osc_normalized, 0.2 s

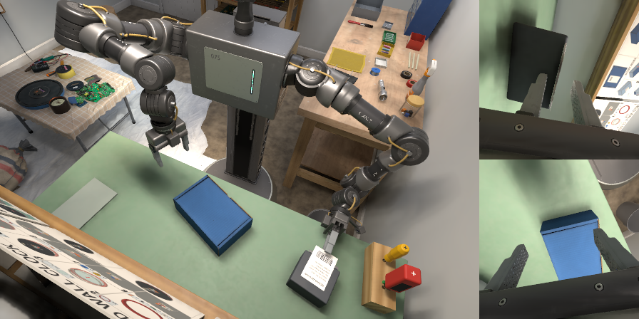R 452 -64 234, 3 7 -100, -91 41 0, 90. L 489 498 79, 99 -10 -8, 8 -1 100, 34. Base. Camera 879 313 922, -58 -20 -79, -39 92 5

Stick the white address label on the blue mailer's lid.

[0.000, 0.000, 0.000, 0.000, 0.000, 0.000, -0.63, 0.000, 0.000, 0.000, 0.000, 0.000, 0.000, 0.39, 0.000, 0.000, 0.000]
